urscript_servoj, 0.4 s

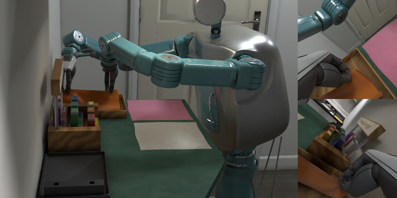R joints 88 21 -40 63 82 -76 -38, 700 -108 891, 10 21 -97, 40 89 23, 0, tips 14 38 123, 23 47 125, 4 57 123. L joints 113 9 -84 77 107 -70 -26, 536 -70 890, 1 11 -99, 6 99 11, 0, tips 17 -57 120, 21 -70 125, 4 -63 125. Torso joints 133. Base. Camera 878 1520 1416, -28 -90 -32, -96 29 4
servoj([1.5414, 0.3704, -0.6971, 1.1010, 1.4353, -1.3250, -0.6631]) # right
rq_move(255) # right
set_thumb([0.014, 0.038, 0.123]) # right
set_index([0.023, 0.047, 0.125]) # right
set_middle([0.004, 0.057, 0.123]) # right
servoj([1.9667, 0.1534, -1.4652, 1.3476, 1.8591, -1.2172, -0.4566]) # left
rq_move(255) # left
set_thumb([0.017, -0.057, 0.120]) # left
set_index([0.021, -0.070, 0.125]) # left
set_middle([0.004, -0.063, 0.125]) # left
set_torso([0.133])
set_base([0.000, 0.000, 0.0000])

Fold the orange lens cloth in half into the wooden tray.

servoj([1.4893, 0.4240, -0.6903, 1.1147, 1.4427, -1.3384, -0.7132]) # right
set_thumb([0.017, 0.054, 0.117]) # right
set_index([0.019, 0.034, 0.118]) # right
set_middle([0.004, 0.056, 0.123]) # right
servoj([1.9208, 0.0721, -1.4923, 1.2965, 1.8115, -1.1667, -0.4434]) # left
set_thumb([0.017, -0.065, 0.117]) # left
set_index([0.021, -0.062, 0.123]) # left
set_middle([0.004, -0.059, 0.122]) # left
